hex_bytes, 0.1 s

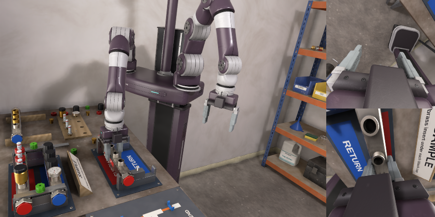R -141 539 833, 0 100 0, -87 0 -49, 36. L 246 374 854, 0 100 0, -86 0 51, 94. Base. Camera 600, 4 36 93, 100 -10 0

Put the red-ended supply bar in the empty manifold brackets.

7FF7FF804800800800BAD800800800800800800000800800800
